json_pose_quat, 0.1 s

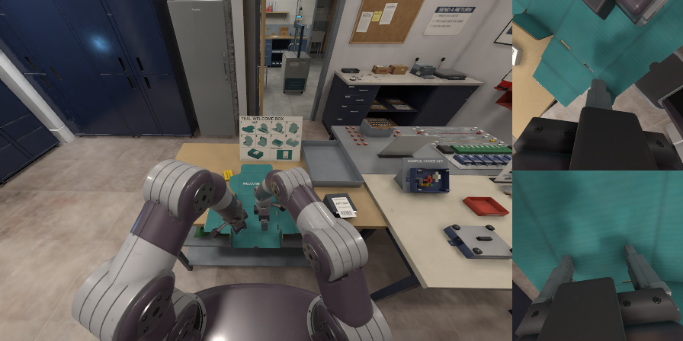R 467 -36 876, 0 -6 -100, 100 0 0, 80. L 393 84 971, 31 2 -95, -82 -51 -28, 0. Base. Camera 22 1 1649, 72 1 -69, 1 -100 0
{"right": {"position": [0.467, -0.036, 0.876], "rotation": [0.020, 0.706, 0.708, -0.020], "gripper": 0.080}, "left": {"position": [0.393, 0.084, 0.971], "rotation": [0.087, -0.858, 0.489, -0.132], "gripper": 0.000}, "base": [0.000, 0.000, 0.000]}

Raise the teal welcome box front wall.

{"right": {"position": [0.467, -0.037, 0.870], "rotation": [0.025, 0.709, 0.705, -0.021]}, "left": {"position": [0.360, 0.062, 0.940], "rotation": [0.112, -0.750, 0.639, -0.131], "gripper": 0.040}}
